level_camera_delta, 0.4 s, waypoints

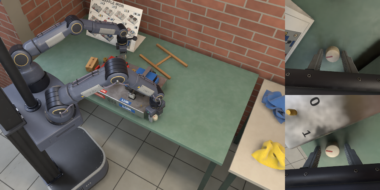R 56 1260 821, 0 100 0, 74 0 67, 56. L -149 1259 1332, 0 100 1, 11 1 -99, 43. Base. Camera 2096, -1 79 61, 100 1 0

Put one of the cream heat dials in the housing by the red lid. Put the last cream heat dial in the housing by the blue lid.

R500500500500500500444 L500500500500500499457 B500500500
